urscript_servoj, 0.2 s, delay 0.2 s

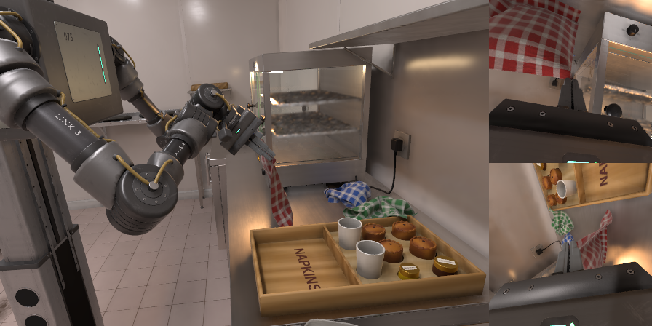R joints 40 11 -60 113 8 -98 -39, 570 -38 238, 72 3 -69, -69 -3 -72, 2. L joints 21 25 -32 127 -4 -89 46, 559 211 239, 78 4 -62, -5 100 0, 1. Torso joints 945. Base. Camera 507 -785 456, 0 95 -30, 100 -2 -7
servoj([0.6972, 0.2001, -1.0466, 1.9652, 0.1373, -1.7106, -0.6831]) # right
rq_move(251) # right
servoj([0.3583, 0.4351, -0.5621, 2.2142, -0.0766, -1.5558, 0.8048]) # left
rq_move(252) # left
set_torso([0.945])
set_base([0.000, 0.000, 0.0000])

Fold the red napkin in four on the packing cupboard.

servoj([0.6401, 0.2360, -1.1302, 2.0257, 0.1603, -1.7487, -0.6215]) # right
rq_move(255) # right
servoj([0.2989, 0.5294, -0.6631, 2.2749, -0.1333, -1.5578, 0.9907]) # left
rq_move(249) # left
set_base([0.000, 0.000, -0.0001])
